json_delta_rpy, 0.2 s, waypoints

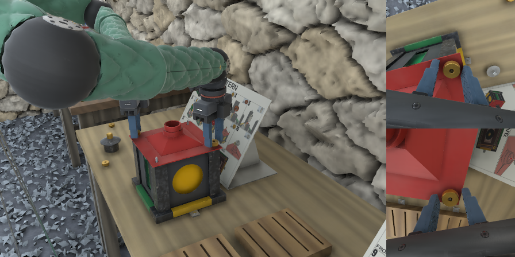R 691 -448 198, 0 0 -100, 92 38 0, 36. L 524 -280 197, -1 0 -100, 50 87 0, 36. Camera 250 -1220 660, 40 81 -43, 89 -46 -4

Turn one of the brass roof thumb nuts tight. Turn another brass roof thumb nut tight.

{"right": {"rotation": {"roll": 0.2, "pitch": 0.1, "yaw": 52.0}}, "left": {"position": {"x": 0.3, "y": 0.1, "z": -0.1}, "rotation": {"roll": 0.2, "pitch": -0.2, "yaw": 52.0}}}
